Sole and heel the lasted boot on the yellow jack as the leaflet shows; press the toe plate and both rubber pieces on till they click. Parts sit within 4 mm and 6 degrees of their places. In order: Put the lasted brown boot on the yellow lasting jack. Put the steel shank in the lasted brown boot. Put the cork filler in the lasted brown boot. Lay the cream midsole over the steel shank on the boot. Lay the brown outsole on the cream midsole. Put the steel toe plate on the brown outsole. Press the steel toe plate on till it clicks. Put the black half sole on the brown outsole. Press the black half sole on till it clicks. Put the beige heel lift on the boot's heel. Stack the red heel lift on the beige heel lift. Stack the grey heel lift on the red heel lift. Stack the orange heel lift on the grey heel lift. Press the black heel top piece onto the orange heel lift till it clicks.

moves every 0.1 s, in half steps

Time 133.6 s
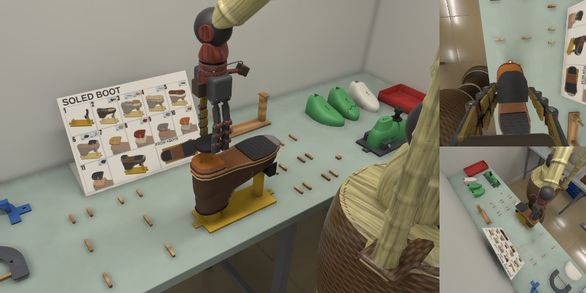C534 R498642467500600501447499585066e573505435

R497538491
R500518500499498503500
hold
hold
R504496499
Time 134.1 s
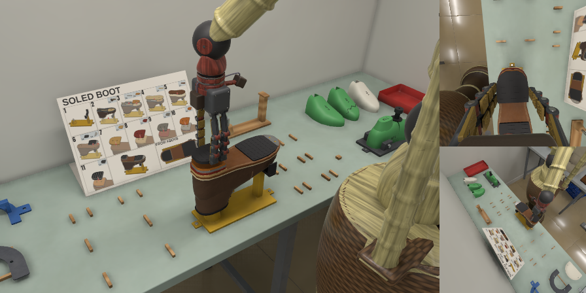C534 R497647465499600500445499583067e571507436

hold
hold
R503498503
R506498504
hold
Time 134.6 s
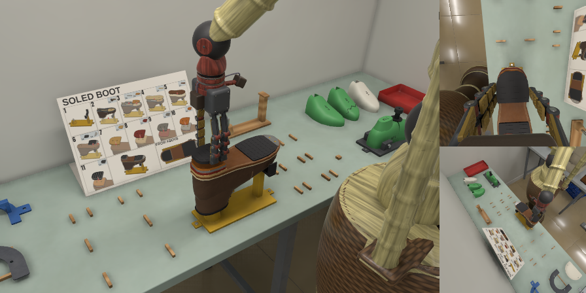C534 R497647466499600500445499583068e570507437

hold
hold
R504498499500500500490
R504502499
R504510499
R504514499
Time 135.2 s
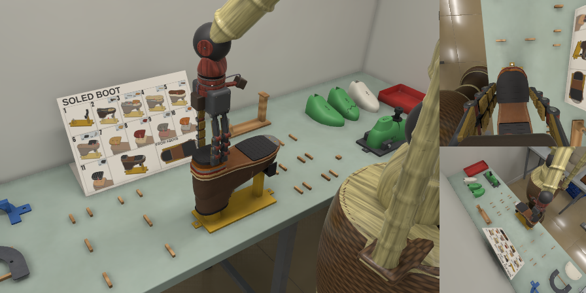C534 R498649466500600500445500583069e570507437

R502510499
R502504499
hold
hold
R504506500
